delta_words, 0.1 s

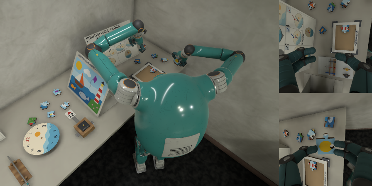R 371 973 1081, -10 87 48, 73 39 -56, 37, tips 0 -27 130, 12 27 131, -12 27 131. L 40 818 1021, 3 94 33, 72 21 -66, 45, tips 0 32 130, 12 -31 131, -12 -30 130. Base. Camera 1077, 6 80 60, 100 -7 0

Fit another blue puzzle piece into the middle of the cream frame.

R right 0 tipaway 0 close 15t500506497i500496499m500495498 L left 55 up 34 near 18 tipaway 5 tipleft 2 open 1t500500500i500500500m500500500 B500500500
